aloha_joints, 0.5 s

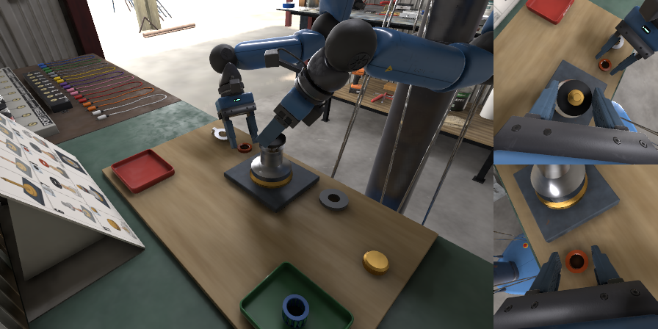R joints 22 1 89 35 -91 89, 461 -229 38, 19 54 -82, 94 -34 0, 52. L joints -26 12 94 24 -80 138, 505 -93 141, 19 -54 -82, -94 -34 0, 56. Torso joints 806. Base. Camera 886 257 441, -53 -60 -60, -73 68 -3
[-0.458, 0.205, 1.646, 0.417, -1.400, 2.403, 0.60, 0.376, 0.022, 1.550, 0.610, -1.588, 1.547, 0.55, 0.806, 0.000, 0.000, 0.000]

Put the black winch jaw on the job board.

[-0.406, 0.238, 1.763, 0.432, -1.556, 2.421, 0.52, 0.338, 0.015, 1.736, 0.617, -1.713, 1.680, 0.74, 0.805, 0.000, 0.000, 0.000]
